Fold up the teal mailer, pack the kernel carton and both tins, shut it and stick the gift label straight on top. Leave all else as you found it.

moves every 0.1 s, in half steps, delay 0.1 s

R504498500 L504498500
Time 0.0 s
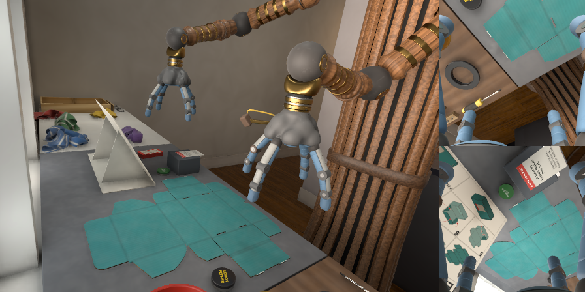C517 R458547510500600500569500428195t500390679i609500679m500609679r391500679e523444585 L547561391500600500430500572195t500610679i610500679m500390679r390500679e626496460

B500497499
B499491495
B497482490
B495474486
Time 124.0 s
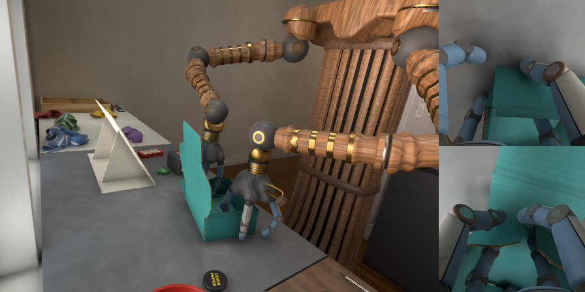C517 R494604461488599492597510480059t500476679i525500679m500554690r475500678e476491558 L533609413495600497476496403071t500530686i560499675m508439675r461496680e629522369

Rm500513499
Rm500514499
R502498502m500513499
Rm500513498
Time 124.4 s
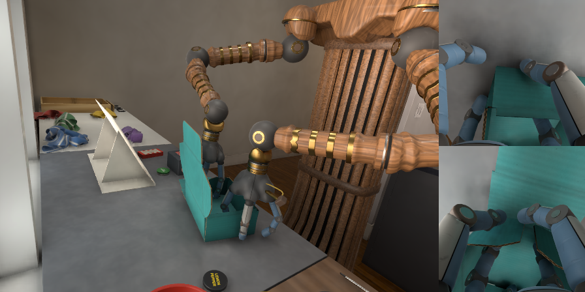C517 R495604461488599492597510480076t500476679i525500679m500571689r475500678e476491558 L533609413495600497477496403071t500530686i560499675m508439675r461496680e629522369

R502498502m500512498
Rm500511498
Rm500512497
Rm500511497
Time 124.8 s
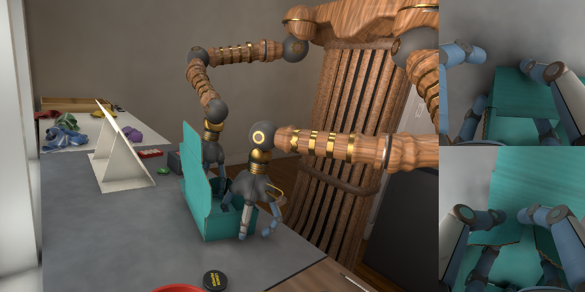C517 R495604461488599492597510480090t500476679i525500679m500585687r475500678e476491558 L533609413495600497477496403071t500530686i560499675m508439675r461496680e629522369

R502474502m500510497
R500432500m500511496
R502412498498506496500m500510496e490448510
R508418494496520490500m500510496
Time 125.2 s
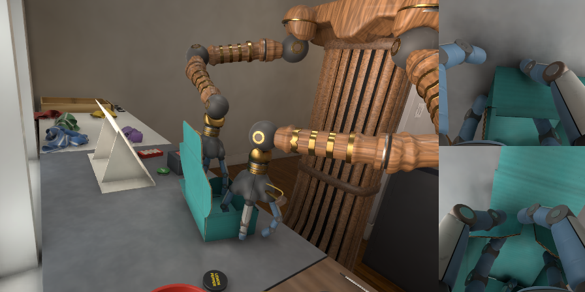C517 R494597461488599492597510480103t500476679i525500679m500598684r475500678e475487559 L533609413496600497477496403071t500530686i560499675m508439675r461496680e629522369

R512442488494536482500m500508497
R516474484490550476500
R518496484488558474500
R520506484488560472500e512558528
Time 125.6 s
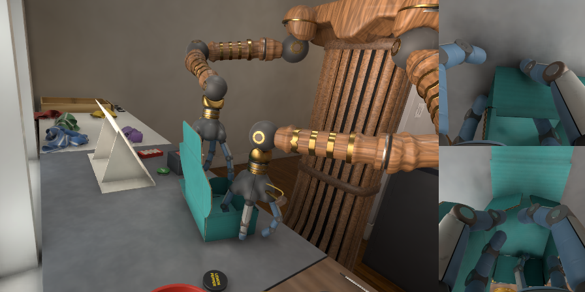C517 R497585458497599489590497456113t500476679i525500679m500608680r475500678e475485564 L533609413495600497476496403071t500531686i560499675m508439675r461496680e629522369

R520506484488560472500m500501499e514556532
R522506482486558472500e518562532
R522506482486558474500e522564534
R522508480488558474500e526570532
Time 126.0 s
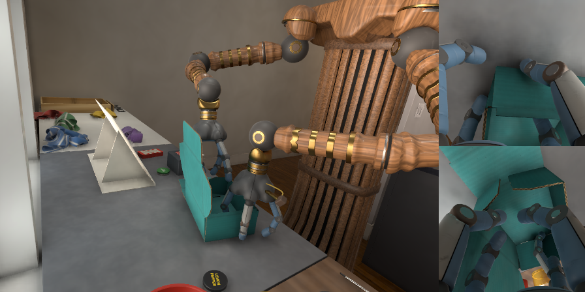C517 R501586454510597478559476423114t500476679i525500679m500609679r475500678e478497571 L533609413495600497477496403071t500531686i560499675m508439675r461496680e629522369

R524510476488558472500e528570528
R526514472486558472500
R528518456488550478500
R530528434492536484500
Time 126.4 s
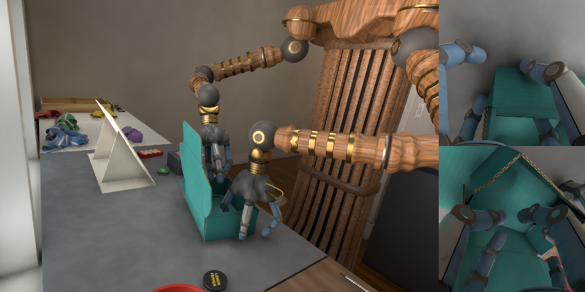C517 R506588448517591463514460409114t500476679i525500679m500610679r475500678e484513578 L533609413495600497477496403071t500531686i560499675m508439675r461496680e629522369

R531538418494520492500
R529544412496508498500e513532416
R524532432
R512514468
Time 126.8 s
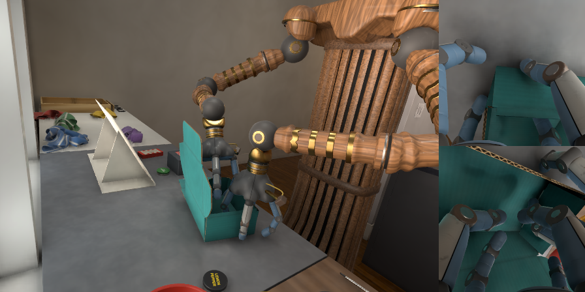C517 R512596431517588456493457410114t500476679i525500679m500610679r475500678e489524565 L533609413496600497477496403071t500531686i560499675m508439675r461497680e628522369

hold
hold
hold
hold
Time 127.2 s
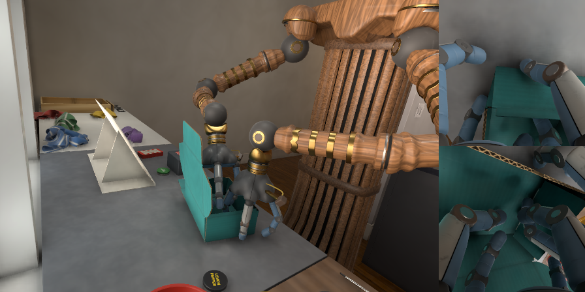C517 R514598427517588456494456410114t500476679i525500679m500610679r475500678e489525561 L533609413495600497476496403071t500530686i560499675m508439675r461496680e629522369

R500508500500498500500
R498516502
R500516502500498500500
R502512502
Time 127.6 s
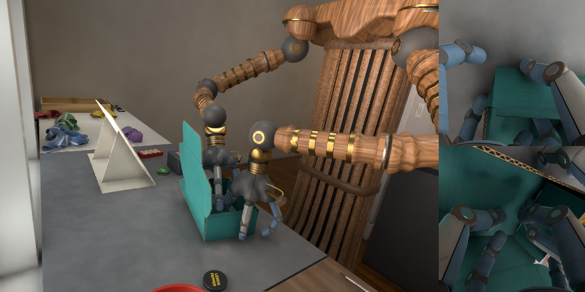C517 R513600427517588456494456410114t500476679i525500679m500610679r475500678e490525561 L533609413495600497477496403071t500531686i560499675m508439675r461497680e629522369

R502512502
R500512502
R500512504
R500514504m499497502
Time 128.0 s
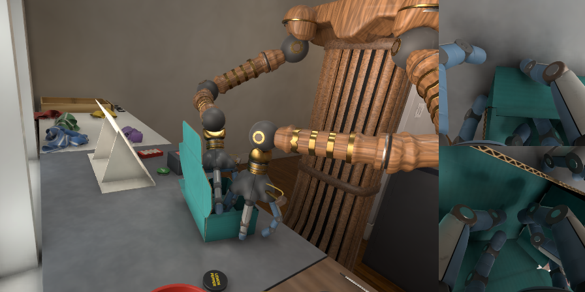C517 R513603427517588456495456410116t500476679i525500679m500611678r475500678e491527562 L533609413495600497477496403071t500531686i560499675m508439675r461497680e629522369

Rm498493504
Rm497490505
Rm495486506
R502506502m494484506
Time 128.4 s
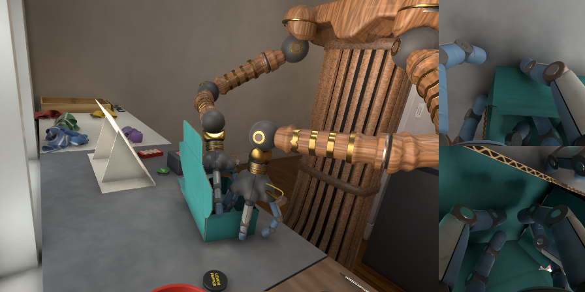C517 R513604427517587454495454411119t500476679i525500679m501614678r475500678e491528563 L533609413495600497477496403072t500531686i560499675m508439675r461497680e629522369

Rm494486505
Rm494488504
R500508502m495490503
R500512504m496492502
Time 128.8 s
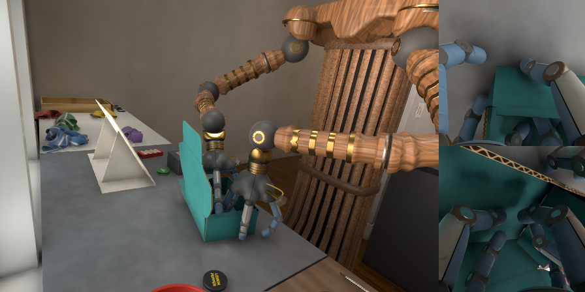C517 R513604427517587453495453412117t500476679i525500679m499613679r475500678e491528563 L533609413495600497477496403071t500531686i560499675m508439675r461497680e628522369

R500516504m498493502
R498518506m499491503
R498518506m499486505
Rm498483506 L502500498
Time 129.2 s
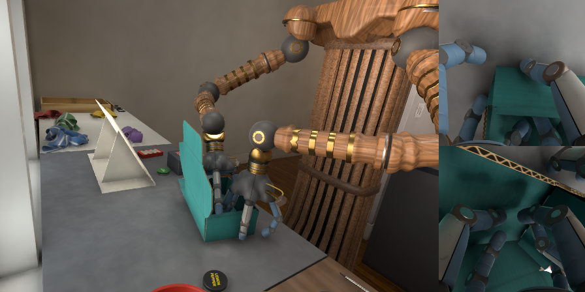C517 R513605428517586453496453412122t500476679i525500679m501617676r475500678e492529564 L533609413495600497477496403071t500531686i560499675m508439675r461497680e628522369

L502500496
L504500494
L504500494
L504500494
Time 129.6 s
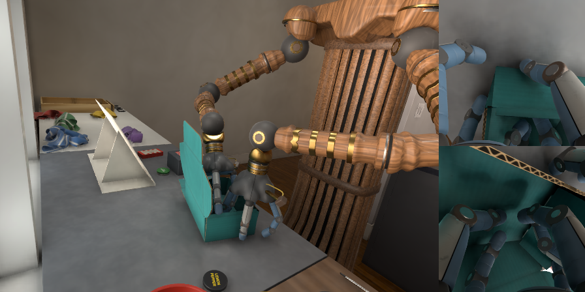C517 R513605428517586452495452412122t500476679i525500679m502617675r475500678e492530565 L533609413495600497476496403071t500530686i560499675m508439675r461496680e629522369

L504498492
L504498492
Rr500500501 L504500494r506506498
L506500494
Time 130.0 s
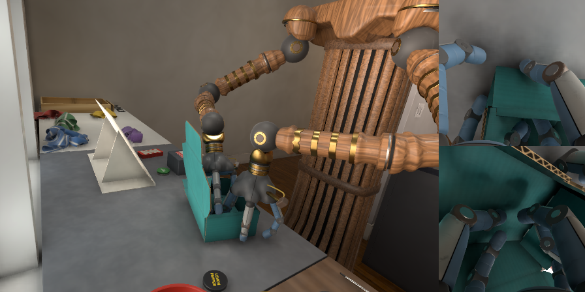C517 R513606428517586452495452412122t500476679i525500679m502618675r475500678e492530565 L534609411495600497476496403070t500530686i560499675m508439675r462495680e630521368

Rr500501502 L506498492t500499500
hold
Rr499501501
Rr499501499
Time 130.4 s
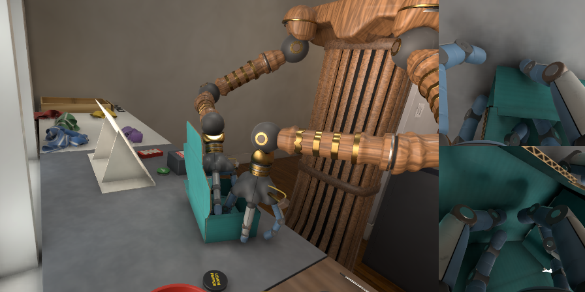C517 R513606428517586452495453412120t500476679i525500679m501616676r476500680e492530564 L534609410495600497476496403070t500530686i560499675m508439675r462496680e631521368

Rr497501499
Rr495500499
hold
R500502506510500500500r495499500
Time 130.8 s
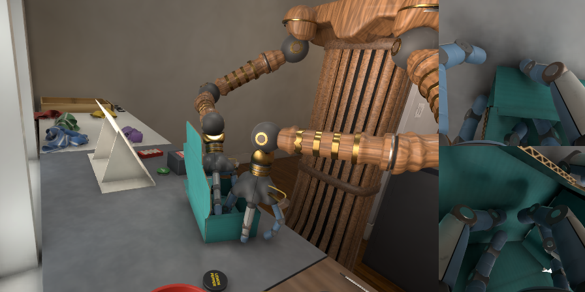C517 R513606428517586452495453412120t500476679i525500679m500616676r476501679e492530564 L534609410495600497476496403071t500530686i560499675m508439675r461496680e631521368

R496468524514498504500r496498501
R492430544520496510500r503500501e460434496
R488414566526494520500e450412498 Lr506504498
R489422584530492526500r504501500e452406494
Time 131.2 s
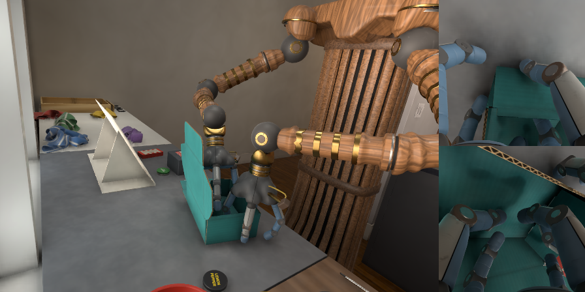C517 R512599433514590458498458409106t500476679i525500679m499601681r471499679e488523565 L534609410495600497476496403071t500530686i560499675m508439675r461497680e631521368

R491430590532490528500e458406490
R489436584532492526500e466412484
R492460552522494516500e480444484
R498484520e492476486
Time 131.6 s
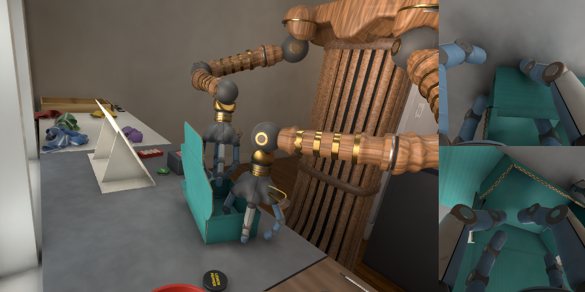C517 R508584452498598479509479403105t500476679i525500679m499600682r475500679e480504566 L535609410495600497477496403071t500530686i560499675m508439675r461497680e631521368

hold
hold
R504504504506498504500t500486500i516500500m501455501r484500500
R506508508508498506500t500478500i522500500m501446497r478500500
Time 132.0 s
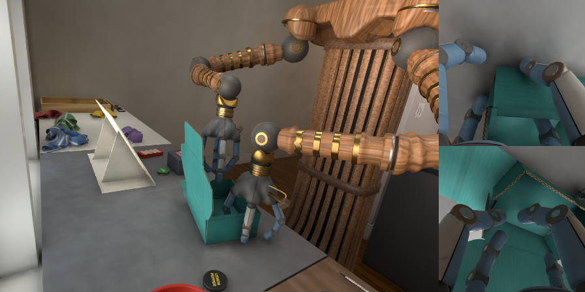C517 R508582454496598483511483402105t500476679i525500679m499600682r475500679e479501565 L535609410496600497477496403071t500530686i560499675m508439675r461497680e631521368

R508508510510498506500t500476500i525500500m501461496r475500500
R508508510510496506500t500478500i522500500m501492495r478500500
R508510510510496506500t500481500i520500500m501510499r480500500
R508510508510496508500t500481500i519500500m500516500r481500500
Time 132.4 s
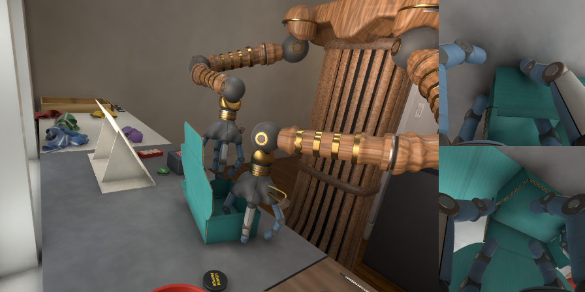C517 R509584456492599489514491401084t500450679i550500679m500553679r450500679e478500560 L535609410495600497477496403071t500530686i560499675m508439675r461497680e631521368

R508508508510496508500t500482500i519500500m500518500r481500500
R506506508510496506500t500485500i516500500m500516500r484500500
R506504506
Rr495500499
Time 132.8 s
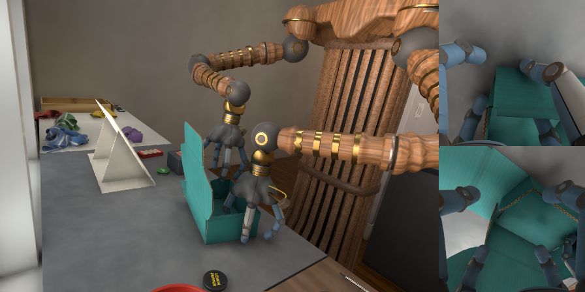C517 R510586458487599496517499401126t500427679i572500679m500572679r428500680e478499554 L535609410495600497477496403071t500530686i560499675m508439675r461497680e631521368

hold
hold
R500518502
R500534502
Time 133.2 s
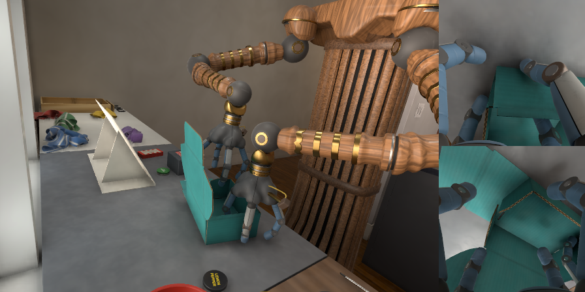C517 R510587458487599497517499401135t500423679i577500679m500577679r423500679e478499554 L535609410495600497477496403071t500530686i560499675m508439675r461497680e631521368

R500534502
R500524500
R502516502e502504494
R502510502
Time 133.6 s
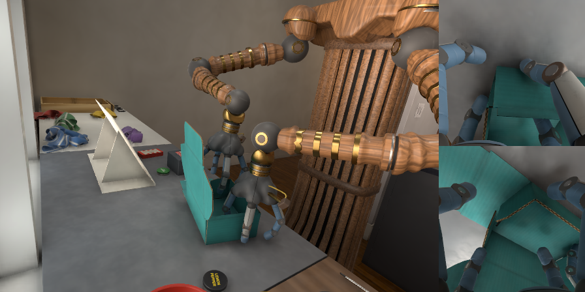C517 R510593458487599497517500401135t500423679i577500679m500577679r423500679e479503554 L535609410495600497477496403071t500530686i560499675m508439675r461497680e631521368

hold
Rr499500501
hold
hold
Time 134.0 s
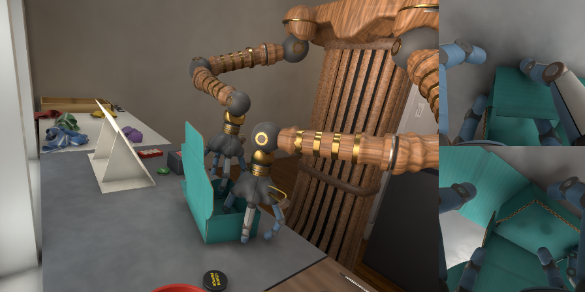C517 R510594458486599497517499401135t500423679i577500679m500577679r423499678e479502553 L535609410495600497476496403071t500530686i560499675m508439675r461497680e631521368

Ri493500500
Ri485500500
Ri485500500
Ri488500500
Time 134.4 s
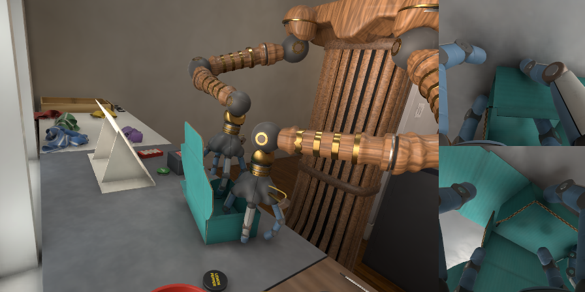C517 R510594458486599497517499401135t500423679i568500679m500577679r422499679e479502553 L535609410495600497476496403071t500530686i560499675m508439675r461497680e631521368

Ri488501499
Ri484501498
Ri484502498
Ri484502497
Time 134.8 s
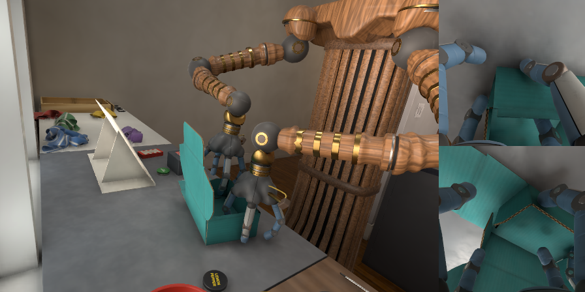C517 R510595458486599497517499402135t500423679i559499679m500577679r419500679e479502553 L534609410495600497477496403071t500530686i560499675m508439675r461498680e631521368

hold
Ri496502498
Ri507501500
Ri513501501
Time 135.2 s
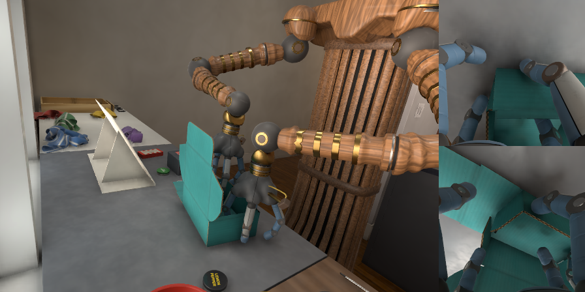C517 R510595458486599497517499402135t500423679i550501677m500577679r420500679e479502553 L534609410495600497477496403071t500530686i560499675m508439675r461499680e631521368

Ri515499502 Lr505502498
R502502502i507499501r501500500 Lt500499500r502501500
R502504502i500499500 Lt500501500m500499500r499500500
R502506502i496499500 L502494502t500502500i502500500m500498500r499500500
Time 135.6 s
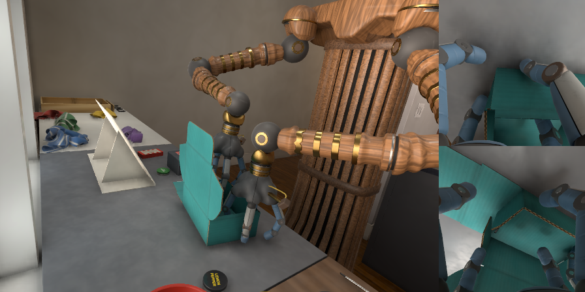C517 R510595458486599497517499401135t500423679i564501679m500577679r421500679e479502553 L535609410495600497477496403071t500530686i560499675m508439675r460499681e631521368

L502484502t500502499i503500500m500497500r498501499
R500506500500502502500 L504466502t500502499i504500500m500497500r498501499
R502508498500504504500 L504452502t500504498i506500501m499494501r496501499
R504508498498504506500 L504442504t500512497i512501503m496488503r492502499
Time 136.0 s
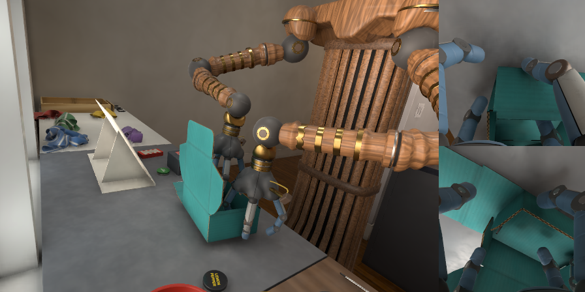C517 R510596458484599497516499401135t500423679i560500679m500577679r421499679e480503553 L535604410495600497477496403077t500534686i563499675m508437675r455498680e631520367

R504508498498504506500 L502436502t500517494i517501503m494483503r487503498
R504506500498504506500 L500432502t500527492i519501502m494481502r483503497
R502506500500504504500 L496438498504502500500t500517494i512500501m496488501r485503497
R502504502500502502500 L478460488512506504500i505500500m498495500r491503498
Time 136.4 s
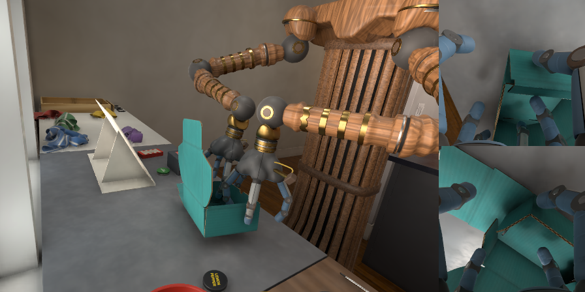C517 R510597457479598496513499401135t500423679i560500679m500577679r420501679e480504551 L535592410495600497476496403112t500552680i579500679m502421678r442499679e631515364

R502502502 L458486480522512510500t500503500i491500500m499509500r501501500
L448504476528516512500t500502502i488500500m499512500r499500502e508512504
L450512478528516514500t500502502i488500500m499513500r499500502e504516508
L468508486518510510500t500501501i488500500m500512500
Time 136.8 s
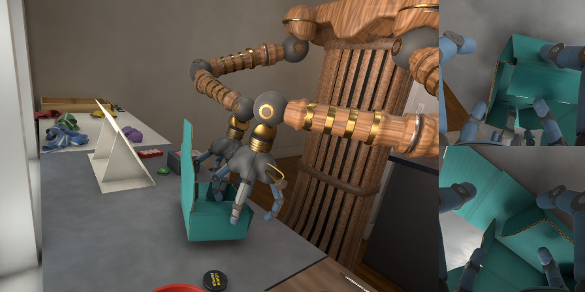C517 R510597457478597496512499401135t500423679i560500679m500577679r420499679e480505550 L526588406489598515467511406122t500566678i575500679m500424679r434499678e633514364

L490502498i488500500m500512500
Li488500500m500512500
Lt500496500i496500500m500504500r505501500
Lt500484497i483500496m500518496r522500495
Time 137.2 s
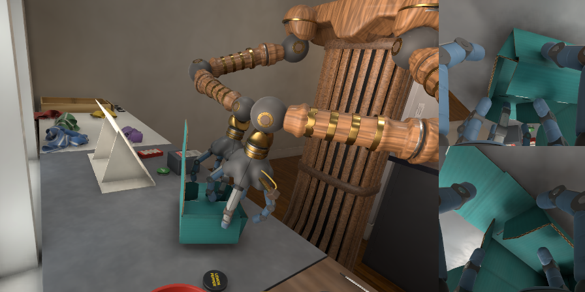C517 R510597457478597496512499401135t500423679i560500679m500577679r419499679e480504550 L523589405487597521464515408111t500568679i564500679m500436679r433500679e633516364

Lt500473494i469500491m500531491r538500490
Lt500469492i464500488m500536488r543502486
L500498506t500470492i472500490m500528490r543507485
Lt500475493i488501497m500513496r537512487
